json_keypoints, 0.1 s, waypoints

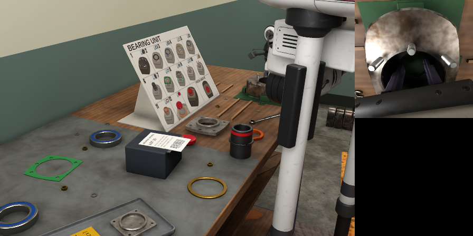R 602 -389 876, 0 -1 -100, 55 -84 1, 43. Base. Camera -319 827 1360, 72 -58 -38, -63 -78 0
{"arm": {"points": [601.5, -388.5, 996.2, 584.5, -363.3, 876.0, 618.8, -415.6, 876.5]}, "base": [0.0, 0.0, 0.000]}

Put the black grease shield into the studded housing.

{"arm": {"points": [601.4, -388.6, 996.3, 583.1, -361.4, 876.0, 620.1, -417.6, 876.5]}, "base": [0.2, 0.4, 0.000]}
